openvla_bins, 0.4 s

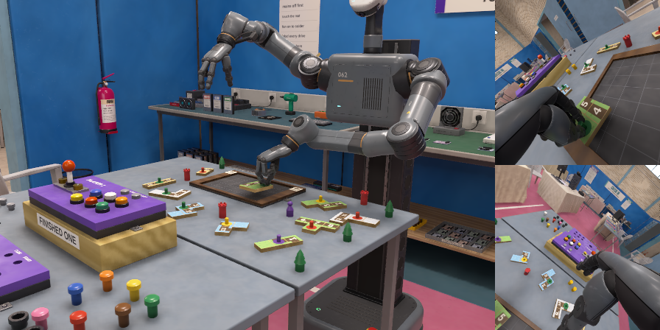R -98 -269 1536, 0 97 25, -64 19 -74, 96, tips 17 -13 122, 29 106 123, 6 107 125, -13 40 67. L 63 53 1581, -12 97 23, 96 5 28, 0, tips 16 -39 124, 25 -59 126, 6 -49 122, -14 -43 56. Base. Camera 511, 0 -97 -25

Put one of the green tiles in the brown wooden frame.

128 128 128 128 128 128 255 128 128 128 128 128 128 128 128 128 128 128 128 127 130 128 130 124 128 0 128 128 128 128 128 128 128 128 128 128 128 128 128 128 128
